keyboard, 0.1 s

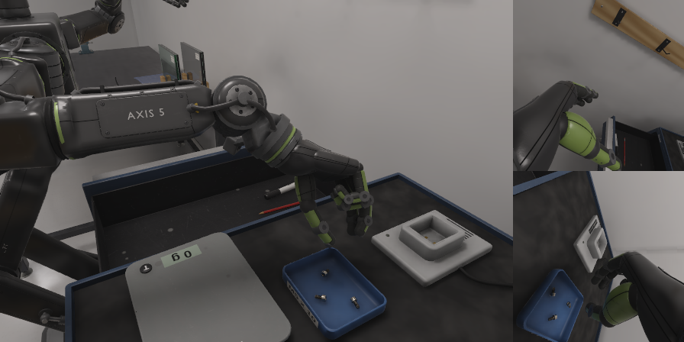R 114 302 342, 28 80 -54, 89 -1 45, 29, tips 15 25 124, 24 69 125, 6 69 126, -10 40 66, -22 39 60. L -248 29 1053, 60 48 -63, -65 -17 -74, 96, tips 15 12 123, 21 -106 124, 4 -106 125, -13 -107 122, -28 -104 102. Camera 553, -1 51 86, 100 1 0

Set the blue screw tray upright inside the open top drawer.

R> d1 f2
